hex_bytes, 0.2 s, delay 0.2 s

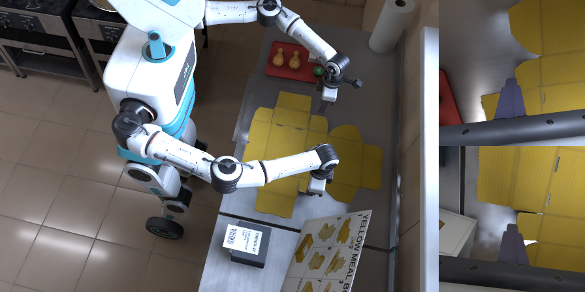R 284 1280 538, -1 100 0, 24 0 97, 0. L 369 1279 884, 0 100 0, -23 0 -97, 0. Base. Camera 2185, -2 87 49, 100 2 0

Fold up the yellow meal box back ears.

800800800800800800FF9807801801800800800FFF800800800
